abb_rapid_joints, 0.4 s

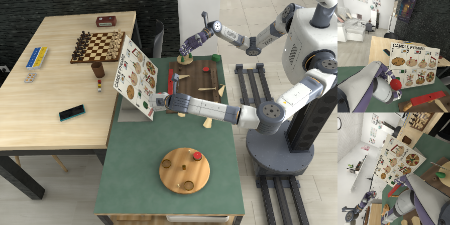R joints 23 23 -2 108 71 -55 79, 607 -142 222, 18 98 12, 92 -12 -38, 96, tips 15 -12 123, 21 106 124, 4 106 125, -13 107 122, -28 104 102. L joints 88 42 -84 59 121 -42 22, 760 212 221, 3 -77 -64, -100 -5 1, 21, tips 16 -20 124, 15 -68 126, 7 -44 65, -10 -42 58, -22 -41 53. Torso joints 606. Base. Camera 612 1034 1084, 9 -64 -77, -100 -3 -9
T_ROB_R: MoveAbsJ [22.6,23.2,-2.3,107.5,71.3,-55.2,79.1], vmax, fine, tool0;
T_ROB_R: g_MoveTo 96.0;
T_ROB_R: Set_thumb [14.9,-11.9,123.1];
T_ROB_R: Set_index [21.1,105.6,124.2];
T_ROB_R: Set_middle [3.9,106.2,125.3];
T_ROB_R: Set_ring [-12.6,106.7,121.6];
T_ROB_R: Set_little [-28.1,104.4,102.2];
T_ROB_L: MoveAbsJ [88.1,42.0,-84.3,58.6,120.9,-42.4,22.5], vmax, fine, tool0;
T_ROB_L: g_MoveTo 21.5;
T_ROB_L: Set_thumb [16.3,-19.8,124.4];
T_ROB_L: Set_index [14.7,-68.1,125.5];
T_ROB_L: Set_middle [6.7,-44.5,64.7];
T_ROB_L: Set_ring [-10.4,-42.1,57.6];
T_ROB_L: Set_little [-21.7,-41.0,52.7];
Set_torso [605.8];
Set_base [0.0,0.0,0.0];

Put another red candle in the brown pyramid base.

T_ROB_R: MoveAbsJ [22.6,23.2,-2.3,107.6,71.2,-55.2,79.3], vmax, fine, tool0;
T_ROB_L: MoveAbsJ [87.1,51.0,-82.3,67.3,110.6,-39.2,34.8], vmax, fine, tool0;
T_ROB_L: g_MoveTo 6.2;
T_ROB_L: Set_thumb [17.9,-27.8,123.3];
T_ROB_L: Set_index [15.9,-60.0,123.7];
T_ROB_L: Set_middle [6.7,-44.5,65.5];
T_ROB_L: Set_ring [-10.4,-42.1,58.4];
T_ROB_L: Set_little [-21.2,-41.0,52.8];
